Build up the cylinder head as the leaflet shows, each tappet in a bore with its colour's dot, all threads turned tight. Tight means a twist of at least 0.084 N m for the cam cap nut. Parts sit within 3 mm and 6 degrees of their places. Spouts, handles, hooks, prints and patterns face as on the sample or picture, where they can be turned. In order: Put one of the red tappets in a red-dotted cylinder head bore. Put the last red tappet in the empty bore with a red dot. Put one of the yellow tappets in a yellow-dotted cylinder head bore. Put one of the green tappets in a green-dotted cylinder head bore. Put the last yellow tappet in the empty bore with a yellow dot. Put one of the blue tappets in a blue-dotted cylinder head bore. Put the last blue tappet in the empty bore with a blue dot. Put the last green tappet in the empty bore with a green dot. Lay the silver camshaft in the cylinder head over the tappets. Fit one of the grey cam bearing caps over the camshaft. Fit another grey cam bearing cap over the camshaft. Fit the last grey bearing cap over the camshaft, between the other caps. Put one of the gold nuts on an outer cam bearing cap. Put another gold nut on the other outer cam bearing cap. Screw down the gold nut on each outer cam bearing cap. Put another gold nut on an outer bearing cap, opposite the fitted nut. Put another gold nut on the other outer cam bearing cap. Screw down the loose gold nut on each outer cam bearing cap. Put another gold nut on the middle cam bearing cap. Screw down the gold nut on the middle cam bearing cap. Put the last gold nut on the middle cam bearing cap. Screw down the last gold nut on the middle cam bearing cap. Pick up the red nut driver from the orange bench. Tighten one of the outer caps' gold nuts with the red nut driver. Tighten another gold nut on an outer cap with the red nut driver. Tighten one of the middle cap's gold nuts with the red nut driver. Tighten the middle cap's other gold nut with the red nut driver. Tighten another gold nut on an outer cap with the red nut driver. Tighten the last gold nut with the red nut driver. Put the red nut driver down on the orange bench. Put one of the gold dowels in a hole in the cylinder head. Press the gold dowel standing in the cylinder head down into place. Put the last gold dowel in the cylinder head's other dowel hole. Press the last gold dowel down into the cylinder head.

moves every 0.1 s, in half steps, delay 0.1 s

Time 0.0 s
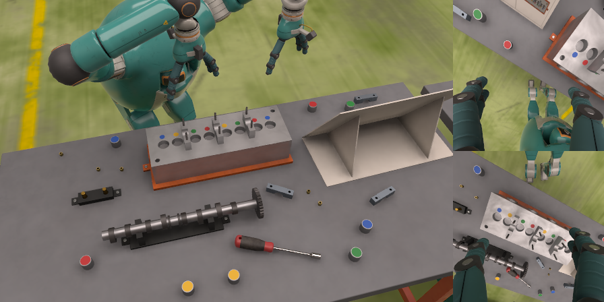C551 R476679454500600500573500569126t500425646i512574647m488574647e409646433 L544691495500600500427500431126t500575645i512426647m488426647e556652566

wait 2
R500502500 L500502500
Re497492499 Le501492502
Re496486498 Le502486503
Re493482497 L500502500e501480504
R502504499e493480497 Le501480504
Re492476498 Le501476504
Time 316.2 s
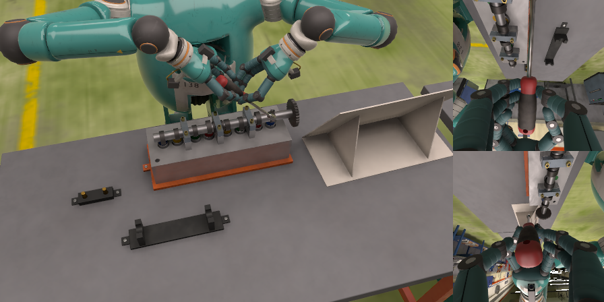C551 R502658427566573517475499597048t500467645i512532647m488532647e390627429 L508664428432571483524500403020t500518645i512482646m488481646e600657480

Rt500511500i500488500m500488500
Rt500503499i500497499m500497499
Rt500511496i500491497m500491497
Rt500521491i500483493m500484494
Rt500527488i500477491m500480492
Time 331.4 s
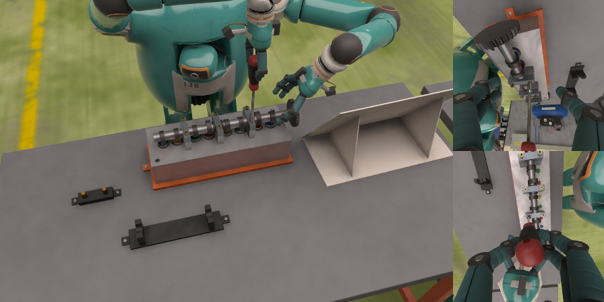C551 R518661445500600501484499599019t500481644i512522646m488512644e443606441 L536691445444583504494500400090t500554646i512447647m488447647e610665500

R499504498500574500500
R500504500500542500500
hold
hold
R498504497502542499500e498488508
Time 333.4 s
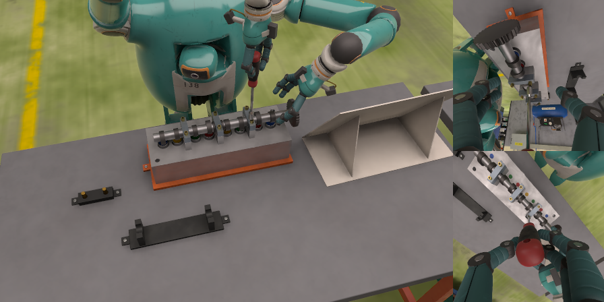C551 R516658444501600501540499592019t500481644i512522646m488513644e440601445 L536691445444583504494500400090t500554646i512447647m488447647e610665500

R464490493500422500500e467512476
R457494493500408500500e461512475
R455496494500402500500e461518471
R454498493501400502500e464528469 Le501496502
R454498493501400502500e461528471
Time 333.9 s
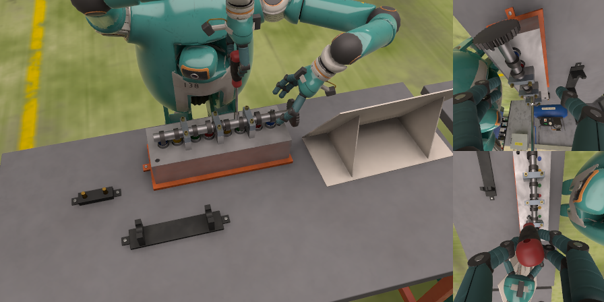C551 R504656442500600501458499591019t500481644i512522646m488513644e430606437 L536691445444583504494500400090t500554646i512447647m488447647e610665500

R458498495500404500500e467524476
R461506495500414500500e470526477
R471510496501434502500
R481510496500456500500
R492516498501478502500
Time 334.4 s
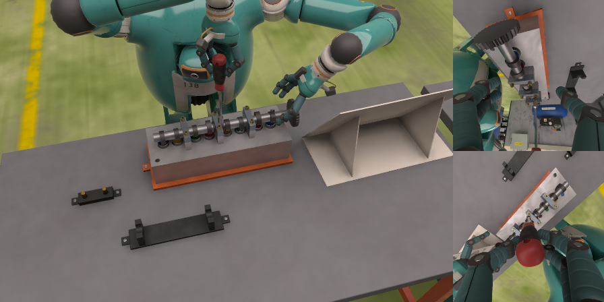C551 R495657441499600501410499543019t500481644i512522646m488513644e422612432 L536691445444583503494500400090t500554646i512447647m488447647e610665501

R497514499
hold
R500502500
hold
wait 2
R502500499499500498500
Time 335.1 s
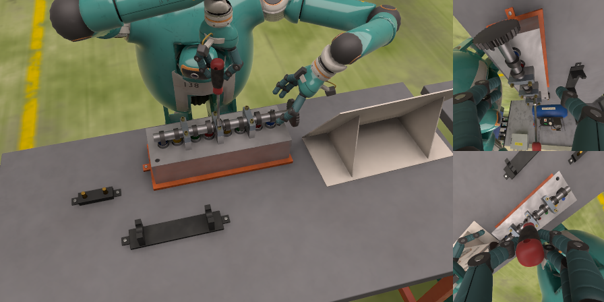C551 R495659441499600502409498540019t500481644i512522646m488513644e422614431 L536691445444583504494500400090t500554646i512447647m488447647e610665501

R501500497
R501500497501500497500
R500502500
R500506500
R500508500500506500500
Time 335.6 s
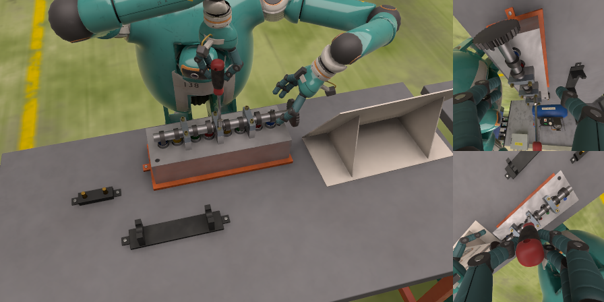C551 R495660440500600501409500540019t500481644i512522646m488513644e422614430 L536691445444583504494500400090t500554646i512447647m488447647e610665501

R501506497500536500500e496488508
R501504497500570500500
R502504496500586500500t500521490i500474488m500492497
R501504494500590500500t500522490i500473488e496478515
R499504496500590500500
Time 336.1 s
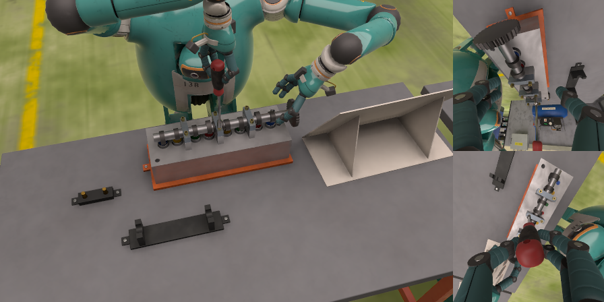C551 R495660440501600501446500584019t500481644i512522646m488512644e420610433 L536691445444583504494500400090t500554646i512447647m488447647e610665501

R498504497502584499500t500523490i500472488m500491497e494478516
R498502497502552499500
R499504498500520500500
hold
hold
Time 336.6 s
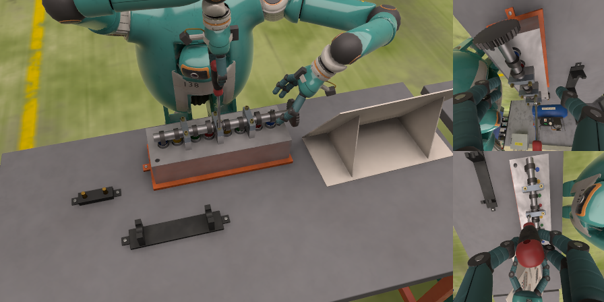C551 R495660439502600501484500599019t500481644i512522646m488512644e419607436 L536691445444583504494500400090t500554646i512447647m488447647e610665501

R499504498500534500500t500522490i500473488m500492497
R498504497500568500500e497478517
R498502497500582500500
R498502497500578500500
R499502498500550500500
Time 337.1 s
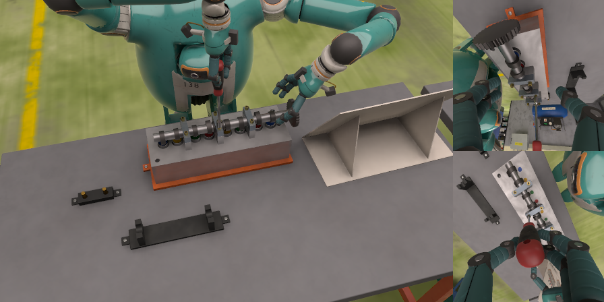C551 R495661438502600500537500593019t500481644i512522646m488512645e419603439 L536691445444583504494500400090t500554646i512447647m488447647e610665501

hold
hold
R500500500500500500500
R499500498500508500500
R499502498500546500500e500482517
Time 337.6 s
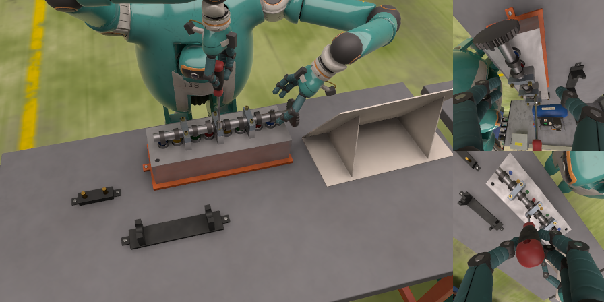C551 R495661438502600499546500589019t500481644i512522646m488513645e419602440 L536691445444583503494500400090t500554646i512447647m488447647e610665501

R497504499500578500500
R497504499500560500500
R499504498502524499500
hold
R500504500500500500500
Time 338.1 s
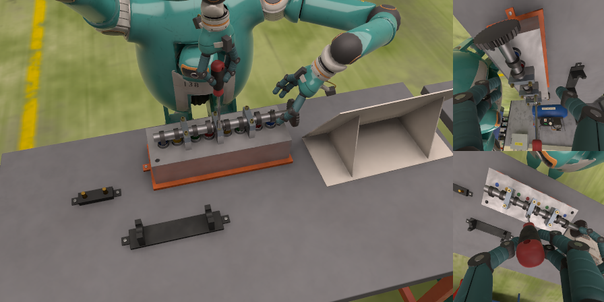C551 R494661438502600499577499564019t500481644i512522646m488513645e418599443 L536691445444583504494500400090t500554646i512447647m488447647e610665501

R500504500
R500504500500506500500
R497504499500542500500e499488513
R497504499500572500500
R498504501500556500500e504482519
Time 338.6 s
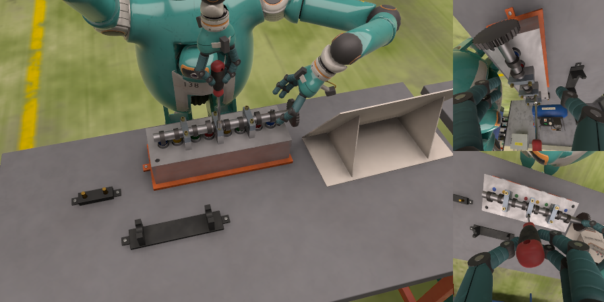C551 R494661438501600498591500540019t500481644i512522646m488513645e419597445 L536691445444583504494500400090t500554646i512447647m488447647e610665501

R498504501500522500500
hold
hold
R500504500500526500500e502504496
R498504501500546500500
